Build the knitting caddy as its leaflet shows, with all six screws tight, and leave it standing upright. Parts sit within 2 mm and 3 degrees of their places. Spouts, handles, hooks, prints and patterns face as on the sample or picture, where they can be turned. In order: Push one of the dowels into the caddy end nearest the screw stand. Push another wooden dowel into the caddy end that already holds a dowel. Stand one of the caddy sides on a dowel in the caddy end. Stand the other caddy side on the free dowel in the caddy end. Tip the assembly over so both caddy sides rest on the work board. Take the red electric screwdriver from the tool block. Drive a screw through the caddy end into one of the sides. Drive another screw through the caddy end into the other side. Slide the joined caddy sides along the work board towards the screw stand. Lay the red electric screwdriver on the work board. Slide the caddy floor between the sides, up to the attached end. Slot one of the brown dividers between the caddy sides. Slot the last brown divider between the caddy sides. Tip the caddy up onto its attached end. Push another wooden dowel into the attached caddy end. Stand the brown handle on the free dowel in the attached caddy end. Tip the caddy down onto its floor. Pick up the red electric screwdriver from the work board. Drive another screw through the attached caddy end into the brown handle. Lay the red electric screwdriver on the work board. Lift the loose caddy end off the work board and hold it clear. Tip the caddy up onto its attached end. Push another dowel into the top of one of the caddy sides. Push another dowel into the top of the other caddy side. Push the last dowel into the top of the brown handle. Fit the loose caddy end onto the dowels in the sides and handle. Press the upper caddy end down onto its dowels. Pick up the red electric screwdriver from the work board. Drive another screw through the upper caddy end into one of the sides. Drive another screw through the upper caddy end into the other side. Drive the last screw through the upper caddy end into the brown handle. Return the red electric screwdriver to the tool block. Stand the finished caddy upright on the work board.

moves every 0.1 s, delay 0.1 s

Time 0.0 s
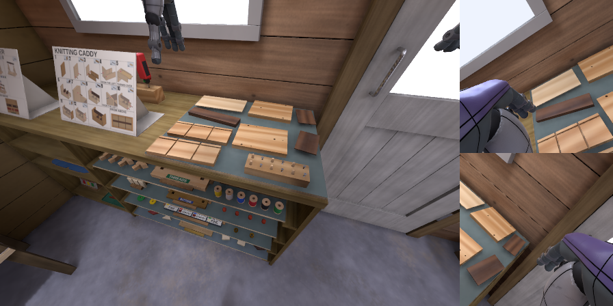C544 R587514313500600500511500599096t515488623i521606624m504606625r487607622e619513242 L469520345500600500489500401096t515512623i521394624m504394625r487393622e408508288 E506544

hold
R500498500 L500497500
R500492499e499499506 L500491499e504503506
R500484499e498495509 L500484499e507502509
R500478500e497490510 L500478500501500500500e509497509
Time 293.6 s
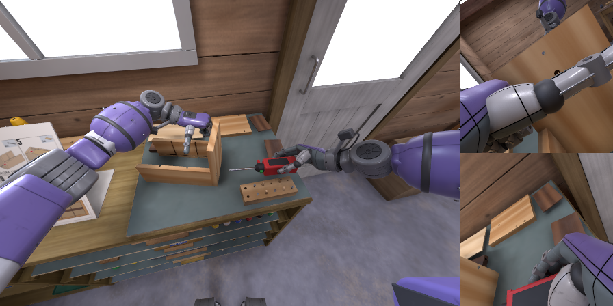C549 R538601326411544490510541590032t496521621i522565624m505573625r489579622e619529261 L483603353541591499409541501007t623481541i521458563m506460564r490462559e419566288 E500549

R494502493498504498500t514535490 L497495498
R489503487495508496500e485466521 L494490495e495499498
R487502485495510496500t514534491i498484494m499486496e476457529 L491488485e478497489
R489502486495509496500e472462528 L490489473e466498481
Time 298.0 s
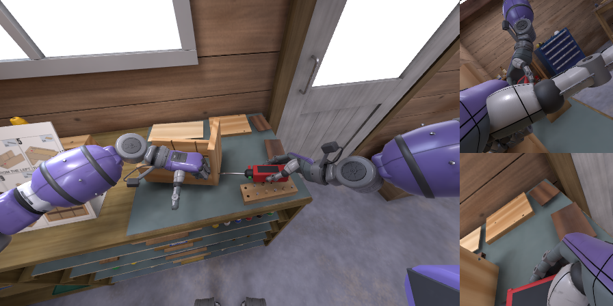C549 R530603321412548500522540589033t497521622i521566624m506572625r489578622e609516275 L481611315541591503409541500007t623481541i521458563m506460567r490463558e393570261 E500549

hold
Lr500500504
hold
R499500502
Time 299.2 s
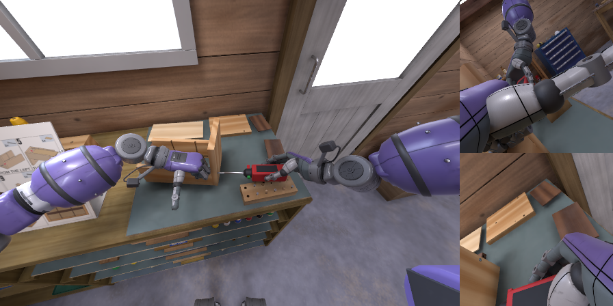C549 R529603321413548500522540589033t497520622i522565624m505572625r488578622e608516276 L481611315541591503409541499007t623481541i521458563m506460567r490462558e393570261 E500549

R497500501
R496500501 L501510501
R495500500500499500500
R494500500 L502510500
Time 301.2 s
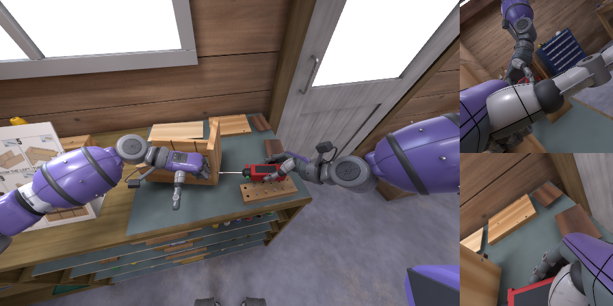C549 R527602321413549501523537590032t494521621i521564624m505573624r488579622e606515278 L481611316542591503409542499006t623481541i521458563m506461564r489462557e393571261 E500549

hold
hold
hold
R490500498 Lm500500501
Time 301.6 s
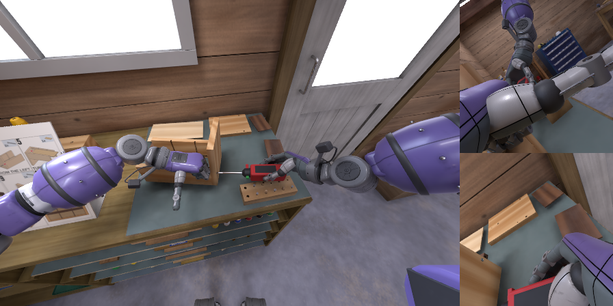C549 R527602321413549501523538590032t494521621i521564624m505573624r488579622e606515278 L481611315542591503409542499006t623481541i521458563m506461564r489462556e393571261 E500549

R489500498 L503511500
L504511500
R489501498 Lm500499502
R489501499
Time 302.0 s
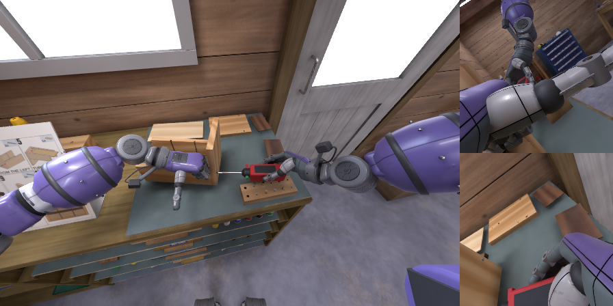C549 R527602321413549502523537590032t494521621i521564624m505573624r488579622e605514278 L481611316542591503409542499006t623481541i521458563m506462563r489462556e393571261 E500549

R489501499 Lm500499502r500500502
hold
R489501498
hold
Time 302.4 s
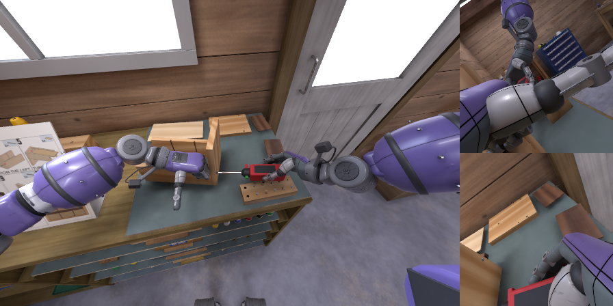C549 R526602321413550502523537590032t494521621i521564624m505573624r488579622e605514278 L481611316542591503409542499005t623481541i521458563m506462562r489462556e393571261 E500549

hold
Lm500499502
hold
hold
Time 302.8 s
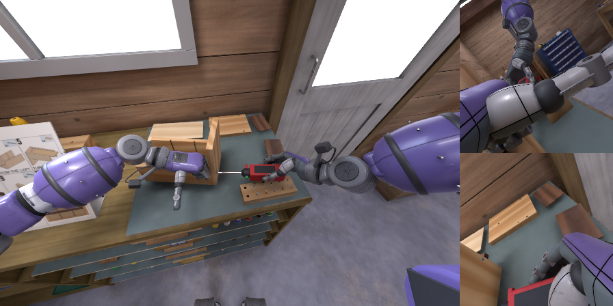C549 R526602321413550502523537590032t494521621i521564624m505573624r488579622e605514278 L481611316542591503409542499005t623481541i521458563m506462562r489462556e393571261 E500549

Lr500500502
hold
Lm500499501
R488500498 L504511500
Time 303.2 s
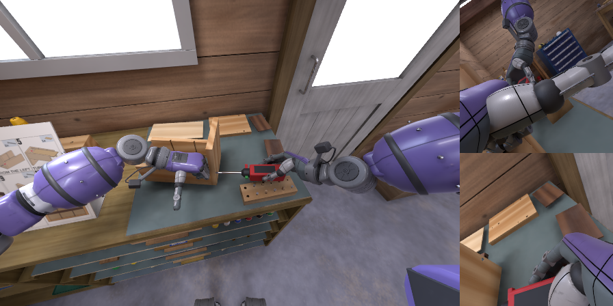C549 R526602321413550502523537590032t494521621i521564624m505573624r488579622e605514278 L481611316542591503409542499005t623481541i521458563m506462561r489462555e393571261 E500549

R487500498 Lm500499502
R487501498 L504511500r500500502
R487501498
R487501498 L505511499497501502500
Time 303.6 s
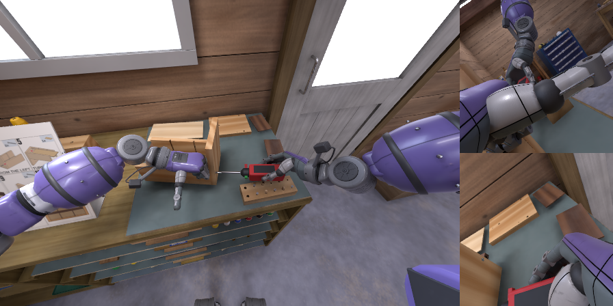C549 R526602321413550502523537590032t493521621i521564624m505573624r488579622e604514279 L482611316542591503409542499005t623481541i521458563m506463560r489462555e393571261 E500549

Lm500499502r500500501
hold
hold
hold
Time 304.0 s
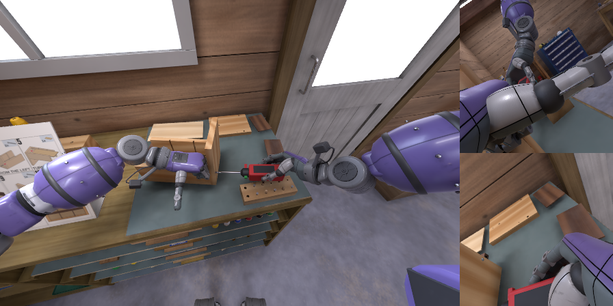C549 R526602321413550502523537590032t493521621i521564624m505573624r488579622e604514279 L482611316542591504409542499005t623481541i521458563m506463559r489462555e393571261 E500549

L504511499
Lr500500501
Lm500499503
hold
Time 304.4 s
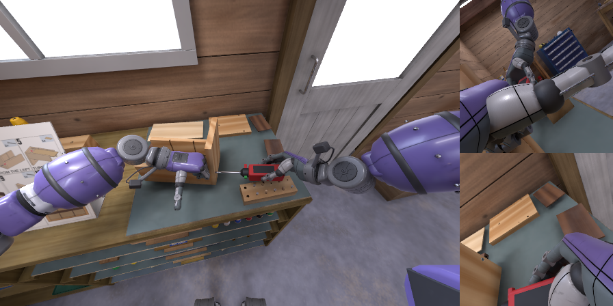C549 R526602321413550502523537590032t493521621i521564624m505573624r488579622e604514279 L482611316542591504409542499005t623481541i521458563m506464558r489462555e393571261 E500549

Lm500499503
hold
Lm500499502r500500501
hold
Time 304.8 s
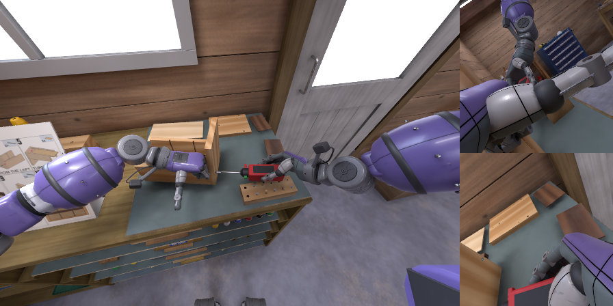C549 R525602321413550502523537590032t493521621i521564624m505573624r488579622e604514279 L482611316542591504409542499005t623481541i521458563m506464558r489462554e393571261 E500549

hold
hold
hold
Lr500500501
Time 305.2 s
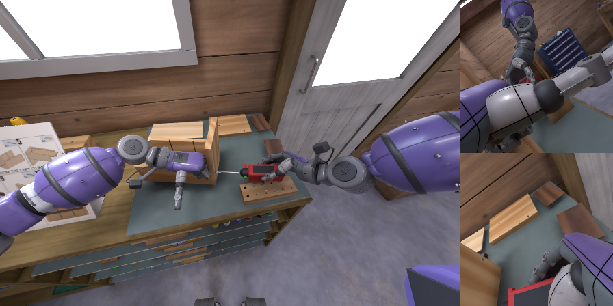C549 R525602321413550502523537590032t493521621i521564624m505573624r488579622e604514279 L482611316542591504409542499005t623481541i521458563m506464557r490462554e393571261 E500549

hold
hold
hold
hold
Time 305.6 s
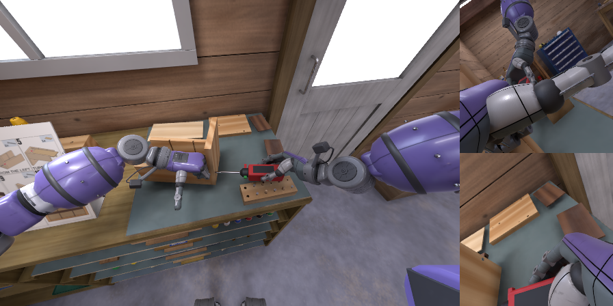C549 R525602321413550502523537590032t494521621i521564624m505573624r488579622e604514279 L482611316542591504409542499005t623481541i521458563m506464557r490462554e393571261 E500549

Lm500499502r500500501
hold
hold
R491501498 L503511499
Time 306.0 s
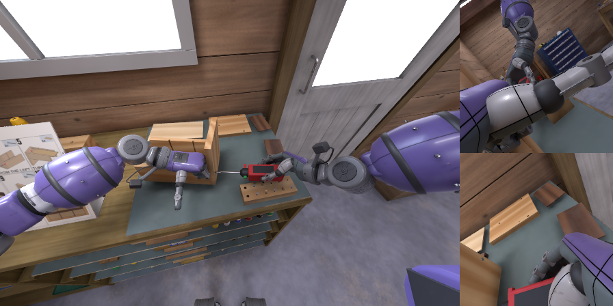C549 R525602321413550502523537590032t494521621i521564624m505573624r488579622e604514279 L482611316542591504409542499005t623481541i521458563m506464557r490463553e393571261 E500549

R493500499 L502511499
R494500499 L501511499r500500501
R496500500 L500511499
R498501500 L499511500
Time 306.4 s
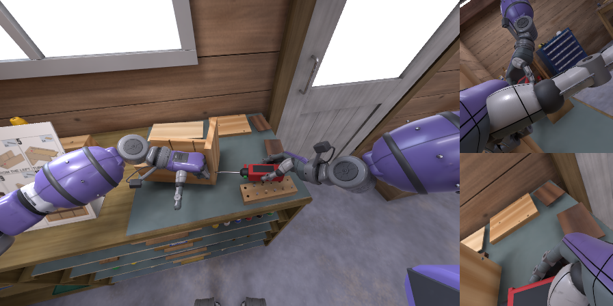C549 R526602321413549501522538590033t497520622i521565624m505572625r487578622e605514278 L482611316542591503409542499005t623481541i521458563m506464557r490462554e394571261 E500549

R500501501 L499511500
R501501502 L498511500m500500501
R504500502t515536490i499484495 L497508500
R507500501 L497504500
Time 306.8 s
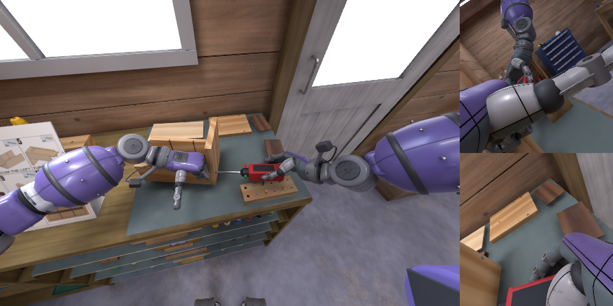C549 R527602321413549500521539590034t502520623i522567625m505573625r487577622e607515277 L481611316541591503409541500005t623481541i521458563m506464559r490462555e394571261 E500549

R512500501t511536489i499482493m500487496r501495499 L496497500
R516500500 L495490501
R519500499t508535489 L496484501
R519500498 L498484499e495490502
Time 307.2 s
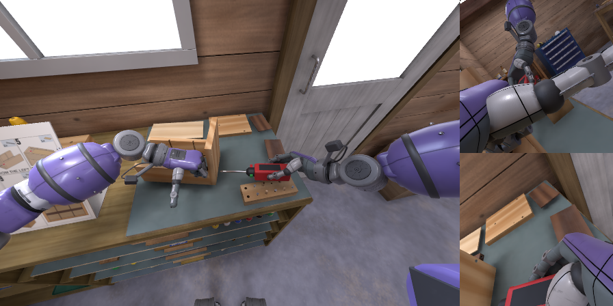C549 R533602320413549500521539589034t502520623i522567625m505573625r488577622e612517270 L480607316541591501409541499005t623481541i521458563m506464559r490463554e393569261 E500549

R515500499t507535489i498482494 L499487499
R509500499 L499492500
R504500500
R501500500
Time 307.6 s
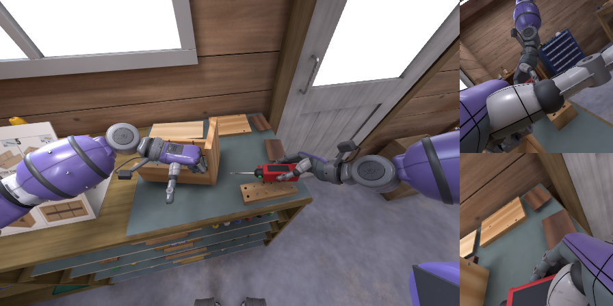C549 R538602320413549500521539589034t498521622i521567625m505573625r488578622e616518265 L479603316541591501409541499005t623481541i521458563m506464559r490463554e392566261 E500549

hold
Rt510534490r501495499 L500500500
hold
hold
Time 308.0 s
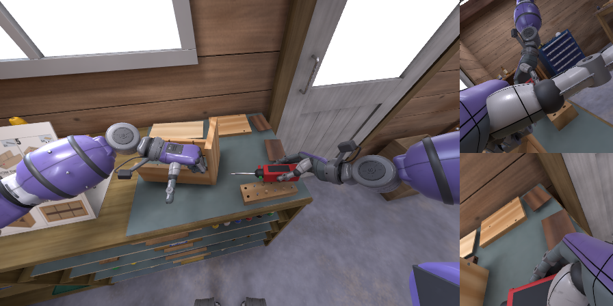C549 R538602320413549500521539589033t497521622i521566625m505573625r488579622e616518265 L479603316541591501409541499005t623481541i521458563m506464559r490463554e392566261 E500549

R500500499t510533491
hold
hold
hold
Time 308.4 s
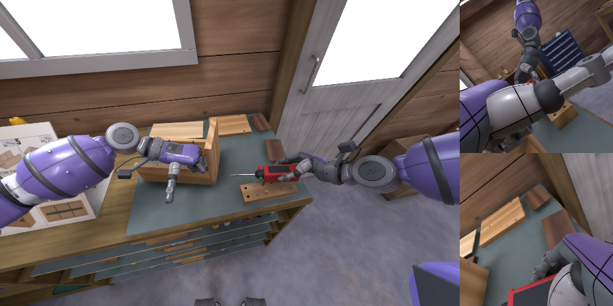C549 R538602320413549500521539589033t496521621i521566624m505573625r488579622e616518265 L479603316541591501409541499005t623481541i521458563m506464559r490463554e392566261 E500549

L498495500
L495487500
L493476500
L494468500
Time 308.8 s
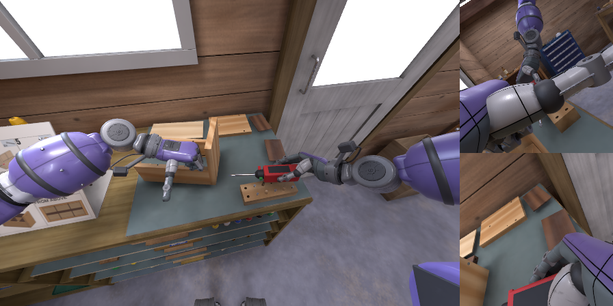C549 R538602320413549500521539589033t496521621i521566624m505573625r488579622e616518265 L478598316541591501409541499005t623481541i521458563m506464559r490463554e390564261 E500549

L495459500
L498457500
L499456500e497482506
L500461500e498483507
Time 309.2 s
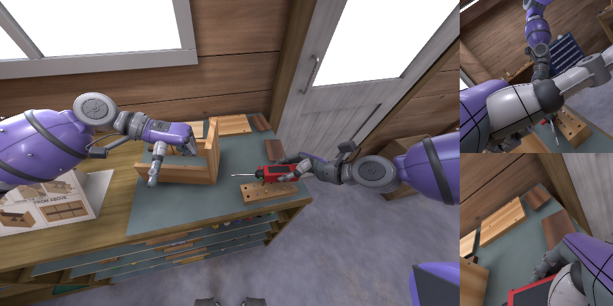C549 R538602320413549500521539589033t495521621i521566624m505573625r488579622e616518265 L476580316540591501409540499005t623481541i521458563m506464559r490463554e388558263 E500549

R500499500t510533491i500484495m500486496 L500471500
L500483500
L500491500
hold
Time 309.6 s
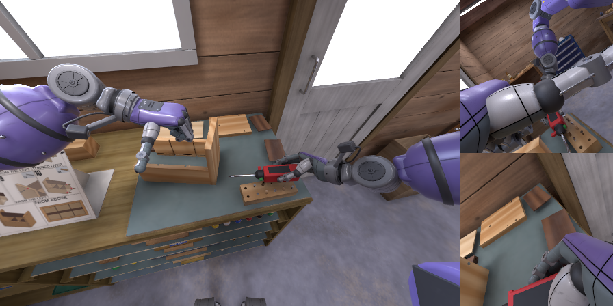C549 R538602320413549500521539589032t494522621i522565625m505573625r488579622e616518265 L476571316540591501409540499005t623481541i521458563m506464559r490463554e388554265 E500549

hold
L500500500
hold
Lt497510513i500501512m500500506r500500501
Rt513532492i499486495m499486495r500494499 Lt483528536i501483543m499494530r500502516
Lt461539551i502438552m499466552r499485547
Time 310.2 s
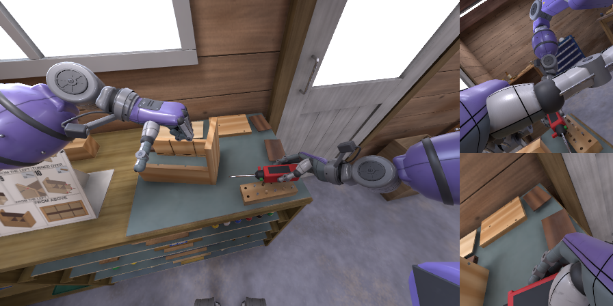C549 R538602320413549500521539589032t494522621i522565625m505573625r488580622e616518265 L476571316541591501409541499009t622486548i520460570m506464562r490463555e388554265 E500549

Lt436540550i502416531m498424548r498442559
Lt417530532i499432504m499412520r498411536
Lt429516515i499467490
Li499486493m500472491
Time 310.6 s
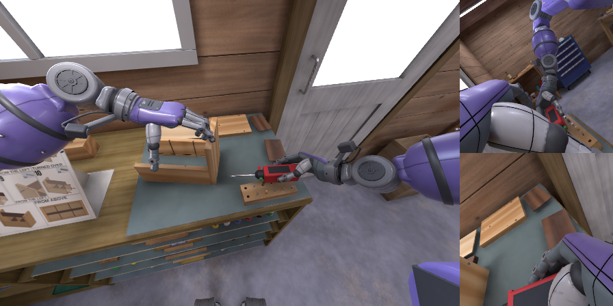C549 R538602320413549500521539589032t495521621i522565625m505573625r488579622e615518265 L476571316541591501409541499096t545534607i522380612m504386615r488397616e388554265 E500549

Lt482501498i500493496m500492496r500484492
Lt498501498r500491495
Lt498500498r500494496
R500499500 Lt497500499
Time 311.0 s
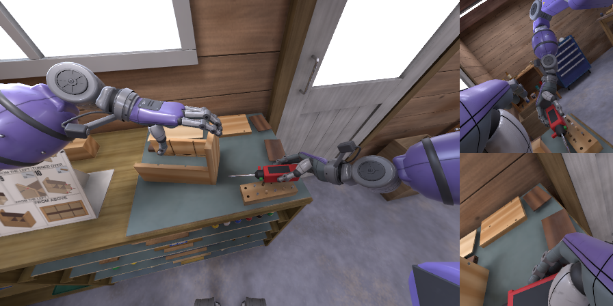C549 R538602320413549500521539589032t495521621i522565625m505573625r488579622e615518265 L476571316541591501409541499096t517537607i521370607m504370608r488370606e388554265 E500549

R501493500 L497500500500497500500t498500500
R502485500501500499500 L492500501499494501500
R506474500502500498500 L485499502498490503500
R512465500503499496500 L479499503497486503500t500500499
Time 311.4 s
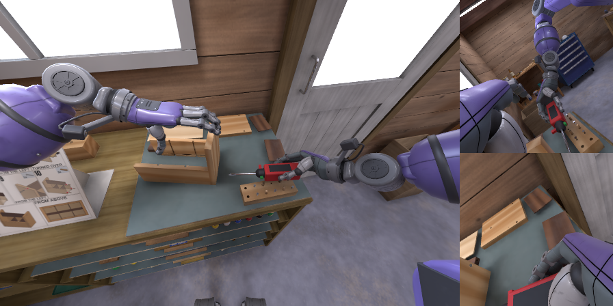C549 R538598320413549500522538590032t495521621i522565625m505573625r488579622e615513262 L474571316539592502408539493096t515536607i521370607m504370608r487369604e385552261 E500549

R519461500505498494500 L476500503496483504500
R525457501507497492500 L475500503496482504500
R528457501507496491500t513533492 L475500503496482504500
R529457501507496491500 L475500504496482504500
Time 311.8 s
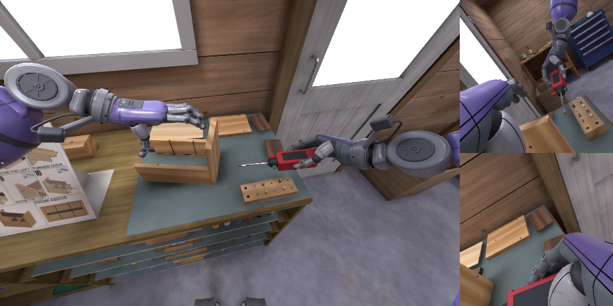C549 R548581320418557502522529593032t495521621i522565625m505573625r488579622e617500248 L464571318533594506411533468096t515536606i521370607m504370608r487369604e380546252 E500549

R530458501508497491500 L475500504496482504500
R530458501508497490500 L475500504496482504500
R530457501508497490500e500493464 L477500505497482505500
R529458501507497491500e499496470 L481502506497483505500
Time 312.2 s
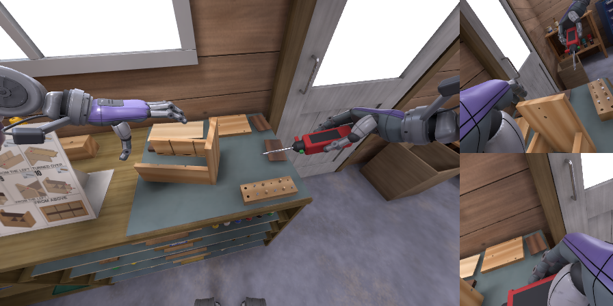C549 R560564321427568506521515597033t496521622i522565625m505572625r488579622e618496231 L453571320526596508422526443096t515536606i521370607m504370608r487369604e377540244 E500549

R527460501507497492500 L491506508496483504500
R525464501507497492500 L501510510496482504500
R519474501505498494500 L512514512496482505500
R513483501503499496500 L518516513496482505500
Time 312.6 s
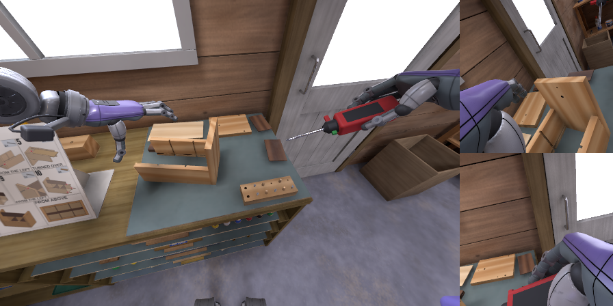C549 R572548322435575510518502598033t496521622i522565625m505572625r488579622e618496222 L450574323517598508438517423096t515536606i521370607m504370608r487369604e378542247 E500549

R506491501501499498500 L521517515496481504500
L520517515497482504500e518518534
L520517514497482504500e521516535
L521516514497481504500
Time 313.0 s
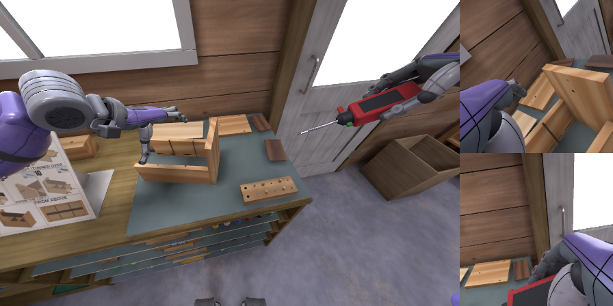C549 R574545322437577511517500599033t496521622i522565625m505572625r488579622e618497221 L458582329509599506460509409096t515536606i521370607m504370608r487369604e385550262 E500549

L521517514497482504500
L520518514497483504500
L517522512497485504500
L513525509497488503500
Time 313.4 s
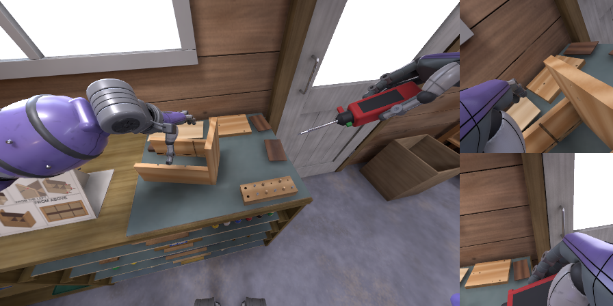C549 R574545322437577511517500599033t496521622i522565625m505572625r488579622e618496221 L466589335503600502485502401096t515536606i521370607m504370608r487369604e397557275 E500549

Rt511534491r500496500 L507523505499493502500
L503518502500497501500
L501510501
hold
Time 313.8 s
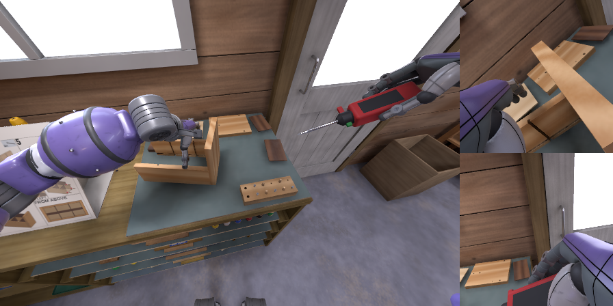C549 R574545322437577511517500599032t495521621i522565625m505572625r488579622e618497221 L469598337500600500494500400096t515536606i521370607m504370608r487369604e401562277 E500549

hold
hold
L500509499
L500518499
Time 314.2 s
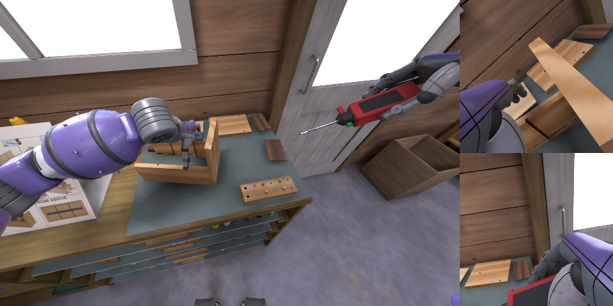C549 R574545322437577511517500599032t495521621i522565625m505572625r488579622e618497221 L469600337500600500494500400096t515536606i521370607m504370608r487369604e401562277 E500549

L500520500
L500515500
L500508500
hold
